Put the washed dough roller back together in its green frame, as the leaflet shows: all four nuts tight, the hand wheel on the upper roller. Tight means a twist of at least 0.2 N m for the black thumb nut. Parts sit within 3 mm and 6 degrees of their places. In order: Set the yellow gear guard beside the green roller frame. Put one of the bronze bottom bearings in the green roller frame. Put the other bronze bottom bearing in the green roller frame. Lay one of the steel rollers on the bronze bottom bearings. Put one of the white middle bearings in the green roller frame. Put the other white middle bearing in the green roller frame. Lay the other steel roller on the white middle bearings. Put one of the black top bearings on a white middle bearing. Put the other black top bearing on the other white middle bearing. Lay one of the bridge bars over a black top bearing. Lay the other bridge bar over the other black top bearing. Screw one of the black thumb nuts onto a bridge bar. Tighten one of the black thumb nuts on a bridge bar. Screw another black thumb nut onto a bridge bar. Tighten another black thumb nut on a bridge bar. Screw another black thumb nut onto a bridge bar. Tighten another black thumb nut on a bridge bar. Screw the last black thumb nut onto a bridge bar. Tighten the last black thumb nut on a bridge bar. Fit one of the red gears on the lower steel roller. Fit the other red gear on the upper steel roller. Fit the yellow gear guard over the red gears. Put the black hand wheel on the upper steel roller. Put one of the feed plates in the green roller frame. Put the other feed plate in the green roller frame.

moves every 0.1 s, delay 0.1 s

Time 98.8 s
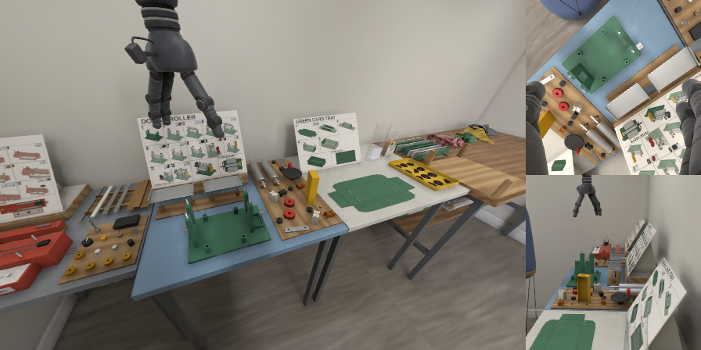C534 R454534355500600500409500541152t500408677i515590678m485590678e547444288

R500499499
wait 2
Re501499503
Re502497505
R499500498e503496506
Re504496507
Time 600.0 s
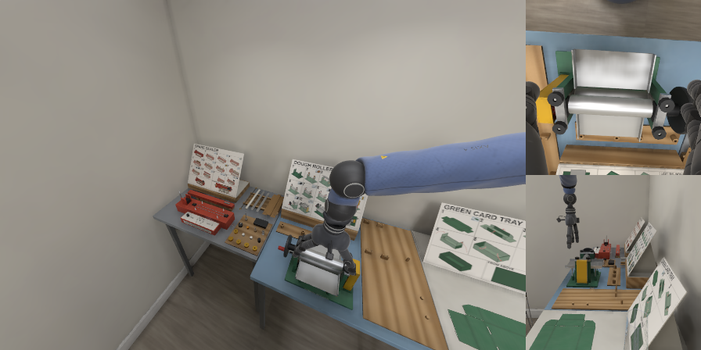C534 R554647337502600502408501540152t500403674i515595675m485595675e648524307

R509457523e502472486
R508467520e498471488
R505476515e494469490
R502487507e494480494
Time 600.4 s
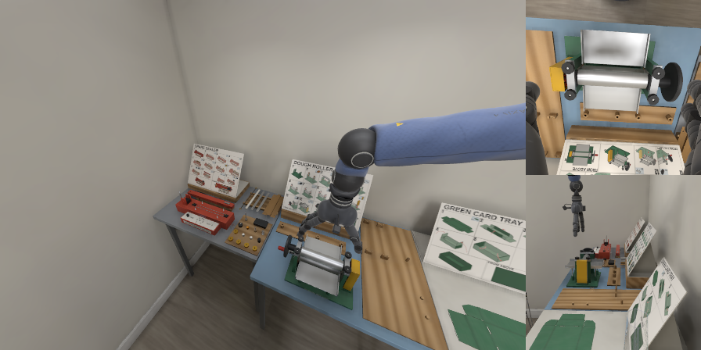C534 R558630346502600501408501540152t500403674i515595675m485595675e646507300

R499495502
hold
hold
hold
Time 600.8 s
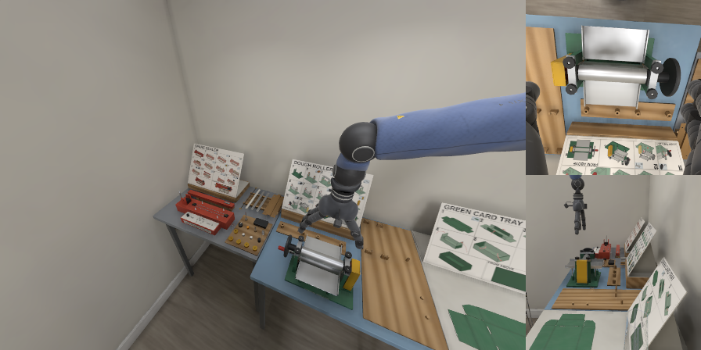C534 R559629347502600501408501540152t500403674i515595675m485595675e646505299

hold
hold
hold
hold
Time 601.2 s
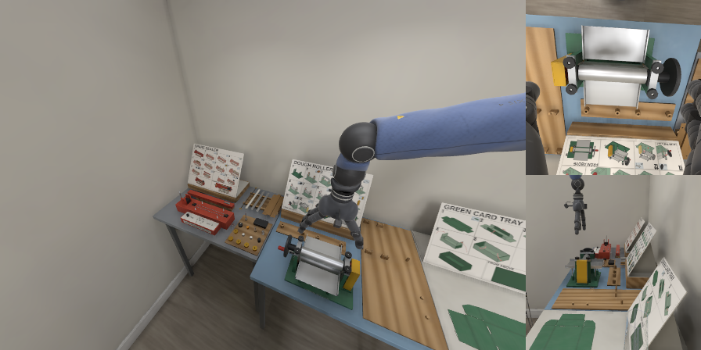C534 R559629347502600501408501540152t500403674i515595675m485595675e646505299

hold
hold
hold
hold
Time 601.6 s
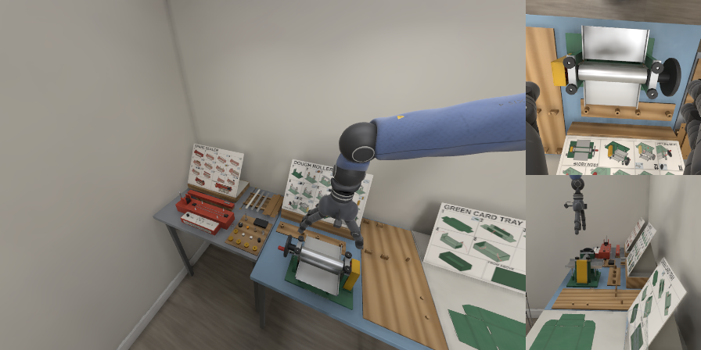C534 R559629347502600501408501540152t500403674i515595675m485595675e646505299

done
